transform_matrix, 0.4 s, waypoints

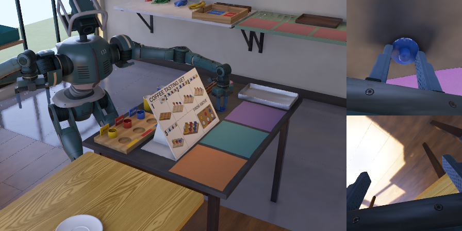R 284 -374 213, -1 -1 -100, 25 97 -1, 110. L 531 526 24, -1 0 -100, 6 100 0, 35. Base. Camera 1945 -839 1007, -71 52 -47, 59 80 0
right matrix: -0.967 0.254 -0.007 0.284 0.255 0.967 -0.007 -0.374 0.005 -0.008 -1.000 0.213; gripper: 0.110
left matrix: -0.998 0.060 -0.008 0.531 0.060 0.998 0.003 0.526 0.008 0.003 -1.000 0.024; gripper: 0.035
base: 0.000 0.000 0.000

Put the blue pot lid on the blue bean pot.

left matrix: -0.998 0.059 -0.006 0.531 0.059 0.998 0.004 0.526 0.006 0.004 -1.000 0.025; gripper: 0.029
